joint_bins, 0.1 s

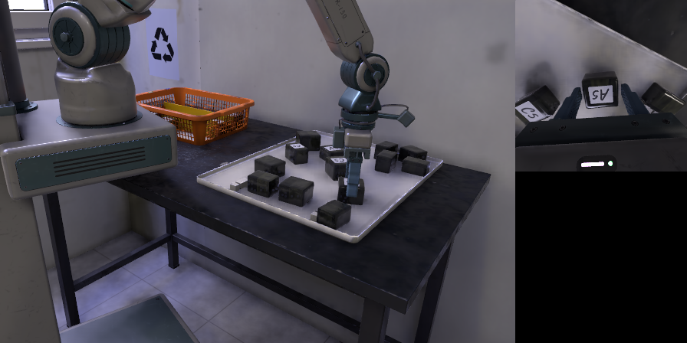R joints 54 48 18 102 -25 33 -156, 450 -340 41, 0 -1 -100, -71 -71 0, 64. Torso joints 521. Base. Camera -158 -853 379, 54 75 -38, 82 -58 3

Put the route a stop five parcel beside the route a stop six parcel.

128 128 128 128 128 128 128 115 128 128 128 128
